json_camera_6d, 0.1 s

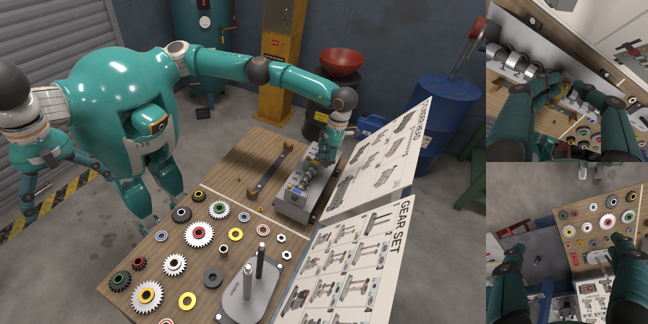R -340 61 543, 0 72 70, 69 -51 52, 126, tips 0 -75 146, 12 74 147, -12 74 147. L 282 -7 941, -2 72 69, -1 69 -72, 17, tips 0 18 145, 12 -16 146, -12 -17 147. Base. Camera 1629, 1 -72 -70
{"right": {"position": [-0.340, 0.061, 0.543], "rotation": [-0.728, -0.481, 0.488, 0.686, -0.506, 0.523], "gripper": 0.126, "thumb": [0.000, -0.075, 0.146], "index": [0.012, 0.074, 0.147], "middle": [-0.012, 0.074, 0.147]}, "left": {"position": [0.282, -0.007, 0.941], "rotation": [1.000, 0.025, 0.003, -0.015, 0.689, -0.725], "gripper": 0.017, "thumb": [0.000, 0.018, 0.145], "index": [0.012, -0.016, 0.146], "middle": [-0.012, -0.017, 0.147]}, "base": [0.000, 0.000, 0.000]}

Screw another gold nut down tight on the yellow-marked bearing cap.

{"right": {"position": [-0.340, 0.060, 0.543], "rotation": [-0.728, -0.481, 0.488, 0.686, -0.506, 0.523], "gripper": 0.126, "thumb": [0.000, -0.075, 0.146], "index": [0.012, 0.074, 0.147], "middle": [-0.012, 0.074, 0.147]}, "left": {"position": [0.282, -0.007, 0.941], "rotation": [1.000, 0.020, 0.011, -0.006, 0.690, -0.724], "gripper": 0.017, "thumb": [0.000, 0.018, 0.145], "index": [0.012, -0.016, 0.146], "middle": [-0.012, -0.017, 0.147]}, "base": [0.000, 0.000, 0.000]}
